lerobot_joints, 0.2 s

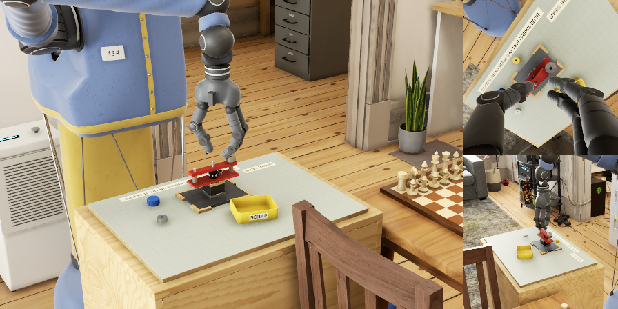R joints 118 19 -106 105 -78 23 132, 706 11 147, 0 -1 -100, 73 68 0, 27, tips 0 -25 177, 15 24 178, -15 24 178. Torso joints 525. Camera 2249 -754 894, -81 42 -41, 47 88 -1
{"j1.pos": 117.8, "j2.pos": 19.2, "j3.pos": -105.9, "j4.pos": 105.4, "j5.pos": -77.7, "j6.pos": 22.9, "j7.pos": 131.9, "grip.pos": 18, "thumb_x.pos": 0.0, "thumb_y.pos": -25.1, "thumb_z.pos": 176.7, "index_x.pos": 15.2, "index_y.pos": 24.3, "index_z.pos": 177.9, "middle_x.pos": -15.2, "middle_y.pos": 23.9, "middle_z.pos": 178.4, "t1.pos": 525.5}

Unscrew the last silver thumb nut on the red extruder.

{"j1.pos": 120.5, "j2.pos": 15.9, "j3.pos": -109.0, "j4.pos": 105.3, "j5.pos": -73.3, "j6.pos": 25.3, "j7.pos": 151.8, "grip.pos": 17, "thumb_x.pos": 0.0, "thumb_y.pos": -25.2, "thumb_z.pos": 176.7, "index_x.pos": 15.2, "index_y.pos": 24.4, "index_z.pos": 177.9, "middle_x.pos": -15.2, "middle_y.pos": 24.0, "middle_z.pos": 178.3, "t1.pos": 526.0}
